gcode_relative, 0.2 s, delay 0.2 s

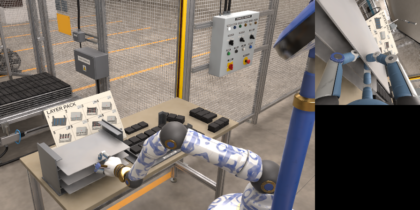R 752 213 928, 99 0 -12, 6 -87 50, 14, tips 0 -21 147, 3 2 138, -18 10 148. Base. Camera -297 853 1773, 65 -63 -43, -69 -73 1

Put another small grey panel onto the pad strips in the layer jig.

G91 G1 X-48.4 Y0.3 Z0.4 A0.0 B0.0 C0.0 S18.3
M100 (thumb) 0.0 -3.2 0.7
M100 (middle) -1.3 -2.2 -0.6
